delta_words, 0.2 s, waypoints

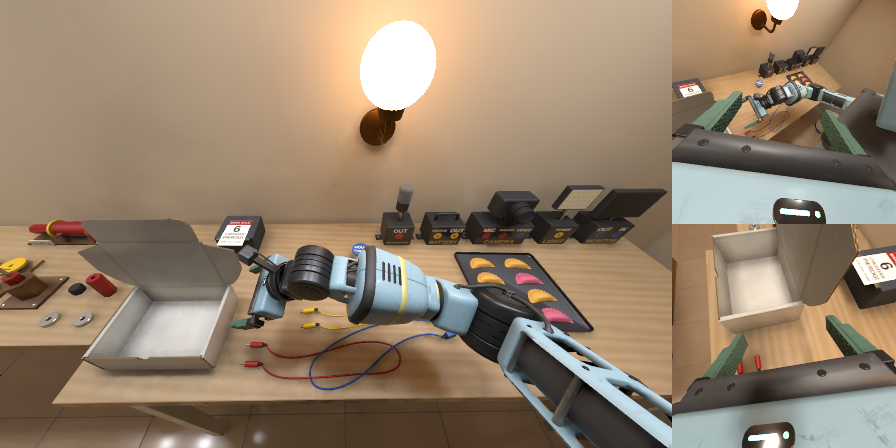R -193 438 264, -74 65 19, 8 -20 98, 110. L -282 31 74, 71 41 57, 67 -18 -72, 110. Base. Head 0 41. Camera 1382, 0 66 75, 100 0 0

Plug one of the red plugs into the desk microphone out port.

R right 7 down 31 near 28 tipnear 7 ccw 1 tipright 6 L right 0 tipaway 0
